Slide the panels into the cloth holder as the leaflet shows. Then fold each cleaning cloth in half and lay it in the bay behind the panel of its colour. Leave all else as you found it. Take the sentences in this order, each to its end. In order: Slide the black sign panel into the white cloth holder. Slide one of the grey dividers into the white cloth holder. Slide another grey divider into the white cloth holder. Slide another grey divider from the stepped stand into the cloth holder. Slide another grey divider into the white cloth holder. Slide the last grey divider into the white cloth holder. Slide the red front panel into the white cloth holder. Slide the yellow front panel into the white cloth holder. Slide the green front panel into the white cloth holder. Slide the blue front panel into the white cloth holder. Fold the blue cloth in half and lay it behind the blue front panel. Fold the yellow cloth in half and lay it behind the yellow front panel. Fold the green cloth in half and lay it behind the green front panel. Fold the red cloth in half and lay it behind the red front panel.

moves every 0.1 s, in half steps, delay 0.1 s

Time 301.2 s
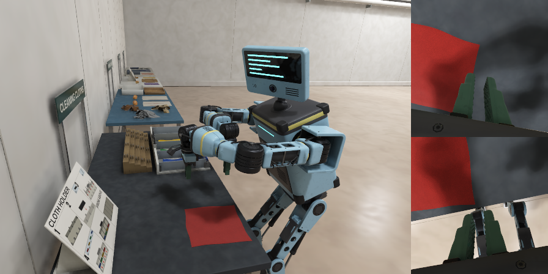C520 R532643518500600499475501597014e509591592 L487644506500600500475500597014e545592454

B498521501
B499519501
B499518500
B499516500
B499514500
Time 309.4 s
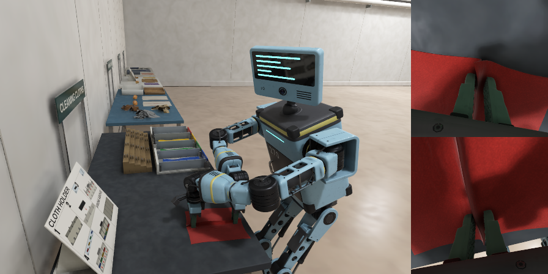C520 R540686486499600499483501598011e522615559 L495687478500600500483500599011e555614433

R499508501500500500497 L500508500500498500497
hold
R500506500500500500497 L501508499500500500497
hold
hold
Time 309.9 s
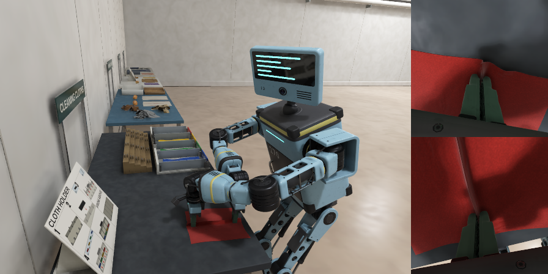C520 R540686486499600499483501599002e522615559 L495687478500600500482500598002e555614433

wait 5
R499508501
hold
R499506501 L500510500
hold
L500508500
hold
R500508500
hold
R499506501
hold
hold
hold
hold
R500508500
hold
hold
R499506501
hold
hold
hold
hold
R500508500
hold
hold
R499506501
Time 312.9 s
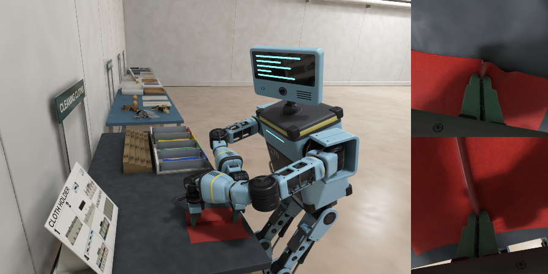C520 R540686486499600499483501599002e522615559 L495687478500600500482500598002e555614433

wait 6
R500508500501500499497 L500508500500500500497
R500506500 L500506500
hold
R499506501500500500504 L500506500501500499504
hold
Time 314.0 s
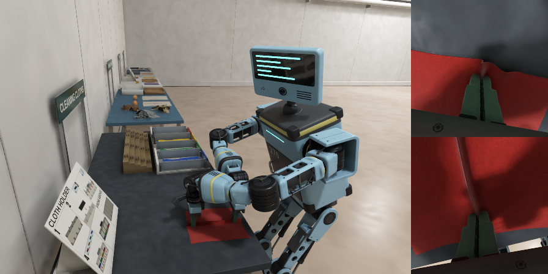C520 R540686486500600500483500599002e522615559 L495687478500600500482500598002e555615433

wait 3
R500500500 L500502500
R499494501 L500496500
R500482500 L500482500
R500470500 L500470500
R500462500 L501462499
